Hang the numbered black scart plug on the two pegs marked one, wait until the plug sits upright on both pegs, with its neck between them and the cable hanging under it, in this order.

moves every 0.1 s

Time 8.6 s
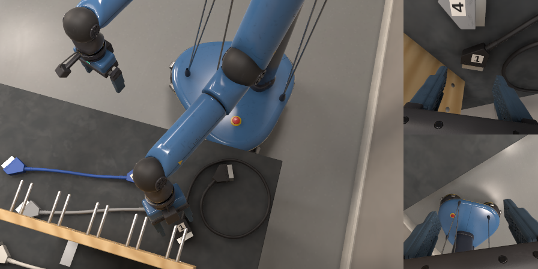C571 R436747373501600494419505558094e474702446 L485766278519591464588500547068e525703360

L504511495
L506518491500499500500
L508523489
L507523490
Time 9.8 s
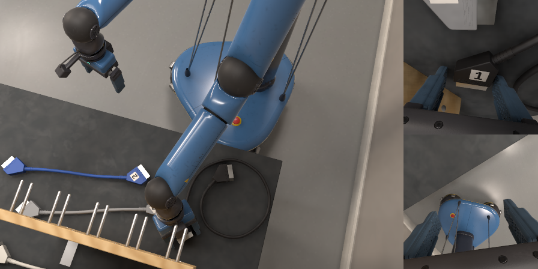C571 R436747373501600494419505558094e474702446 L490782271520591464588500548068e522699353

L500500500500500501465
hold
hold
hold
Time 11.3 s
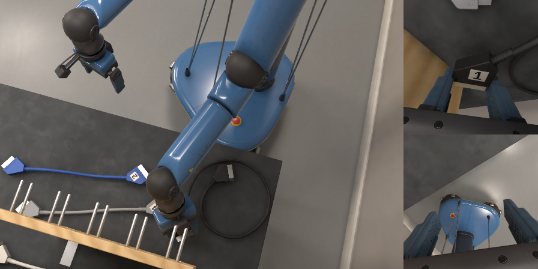C571 R436747373501600494419505558094e474702446 L490768272516588456588507547049e528704361

L509449505480502506500
L510449506477502508500
L512449507475502509500
L513448507474503510500
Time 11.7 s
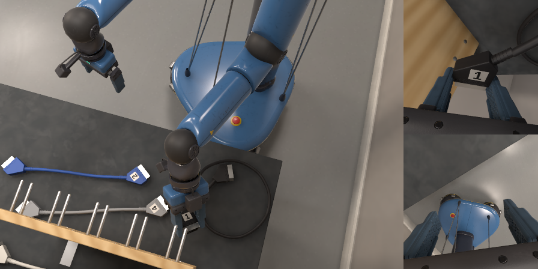C571 R436747373501600494419505558094e474702446 L495746275505571429587532537049e541710379

L512447508473503511500
L512447508472503512500
L512447508472503513500
L512446507473503513500
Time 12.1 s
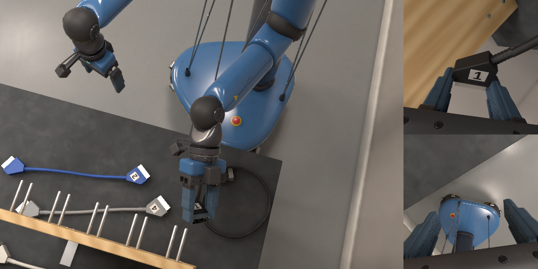C571 R436747373501600494419505558094e474702446 L500723278491537408580558515049e554711395

L510444506473503513500
L507444503475503513500
L505447501478503513500
L502459499484502510500
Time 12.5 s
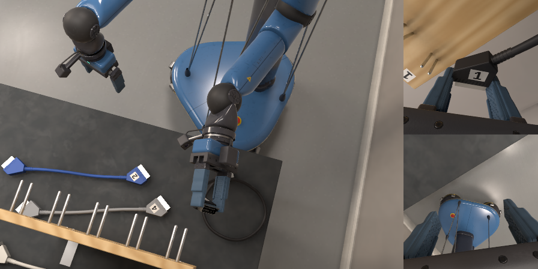C571 R436747373501600494419505558094e474702446 L504701280484503401569572491049e558710403

L499473498490501506500
L499485498
hold
L500499500499500500500
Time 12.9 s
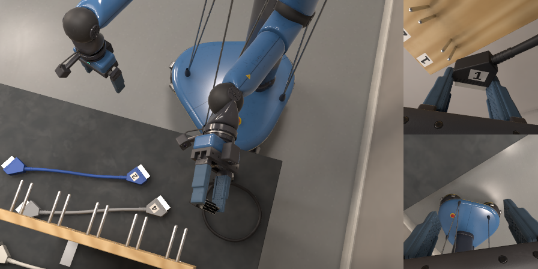C571 R436747373501600494419505558094e474702446 L504691279483490402563576481049e558710402

hold
hold
hold
L499492499
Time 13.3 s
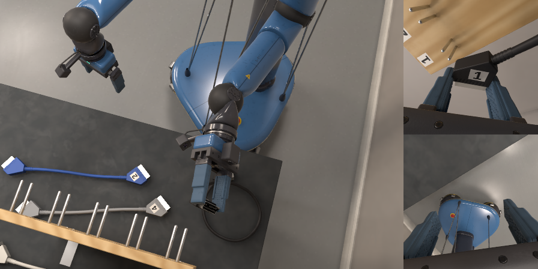C571 R436747373501600494419505558094e474702446 L504691279483489402563575481049e558710402

L497483497
L494471494
L492463492
L491461489
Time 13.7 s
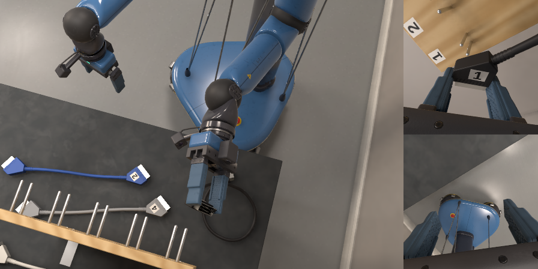C571 R436747373501600494419505558094e474702446 L502682277483489402563575481049e554711397

L491464487500501500500
L491474483
L492486480499500500500
L494495481
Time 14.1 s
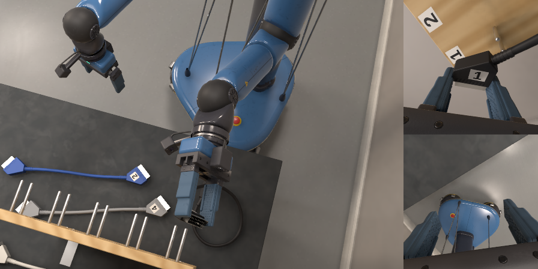C571 R436747373501600494419505558094e474702446 L497669269482489402563575480049e547711386

L495500484
L496502486
L496502487
L496502487
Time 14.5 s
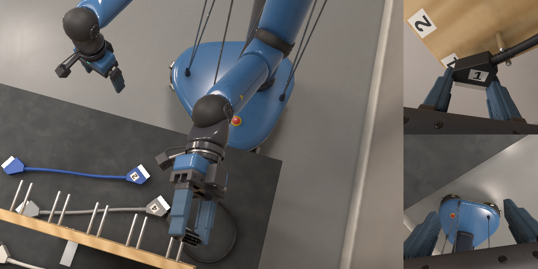C571 R436747373501600494419505558094e474702446 L495669263483489402563575480049e544711381

L496503487
L496504488
L496505490
L497505493
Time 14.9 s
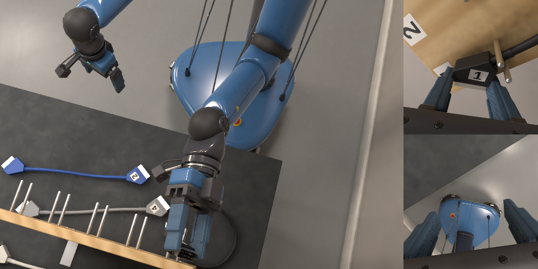C571 R436747373501600494419505558094e474702446 L494671257483489402563575480049e542710377

L498504497
L499502499
hold
hold
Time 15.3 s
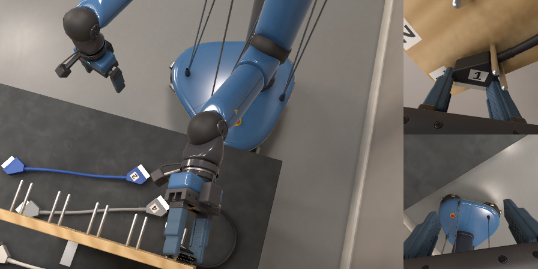C571 R436747373501600494419505558094e474702446 L493672256483489402563575480049e541710377

hold
L500500500500500500530
hold
hold
hold
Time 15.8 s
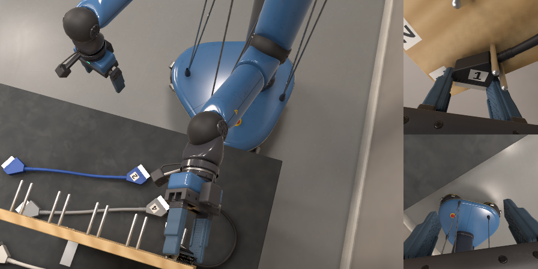C571 R436747373501600494419505558094e474702446 L493672256483489402563575480050e541710377

hold
hold
hold
L501499505
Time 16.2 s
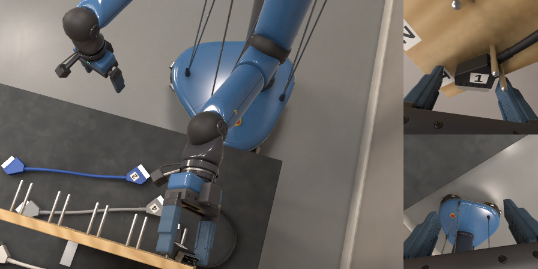C571 R436747373501600494419505558094e474702446 L493672256483489402563575480079e541710377

L503499512
L506499523
L508500534
L509502540
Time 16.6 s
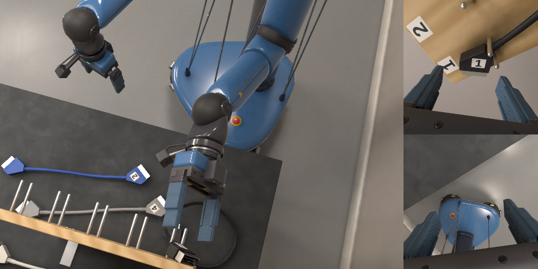C571 R436747373501600494419505558094e474702446 L496673268482489402563575480079e546711384

L509503541
L507504534
L504504524
L502502513
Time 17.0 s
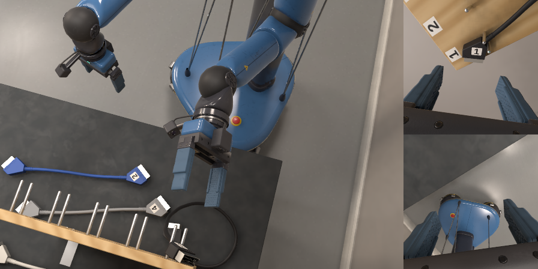C571 R436747373501600494419505558094e474702446 L499674281482489402563575480079e554711396

L500501504
hold
hold
hold
hold
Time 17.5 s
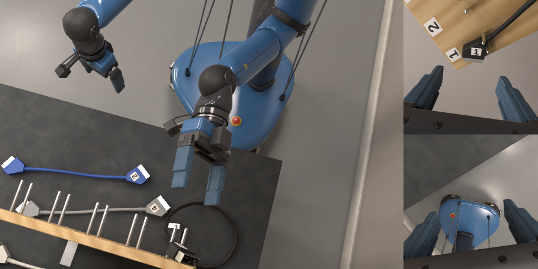C571 R436747373501600494419505558094e474702446 L498674281483489402563575480079e555711397

hold
hold
hold
hold
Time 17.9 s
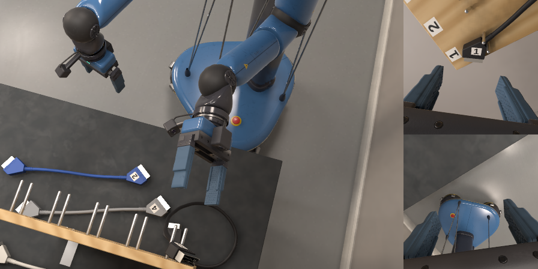C571 R436747373501600494419505558094e474702446 L498674282483489402563575480079e555711397

hold
hold
hold
hold
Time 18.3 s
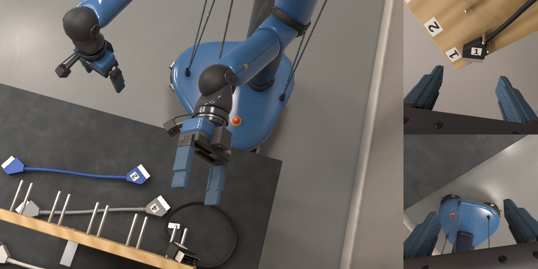C571 R436747373501600494419505558094e474702446 L498674282483489402563575480079e555711397

hold
hold
hold
hold
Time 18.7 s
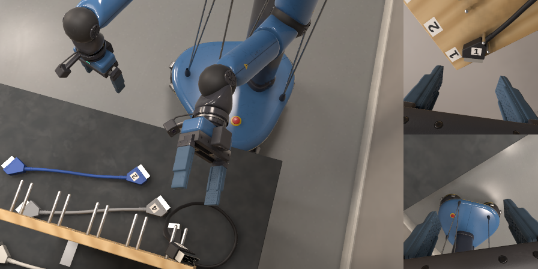C571 R436747373501600494419505558094e474702446 L498674282483489402563575480079e555711397

hold
hold
hold
hold
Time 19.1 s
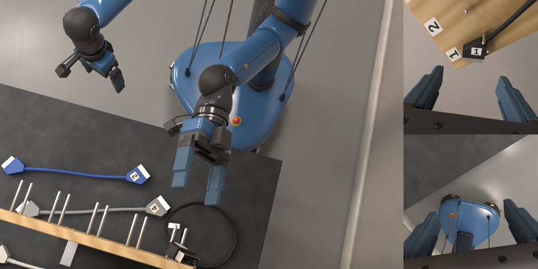C571 R436747373501600494419505558094e474702446 L498674282483489402563575480079e555711397

hold
hold
hold
hold
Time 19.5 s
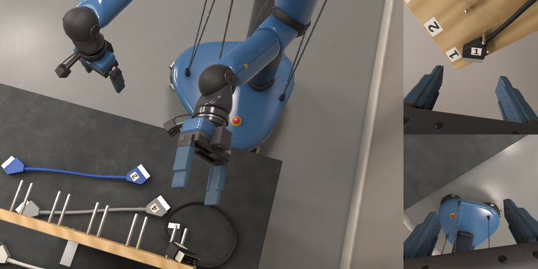C571 R436747373501600494419505558094e474702446 L498674282483489402563575480079e555711397

hold
hold
hold
hold
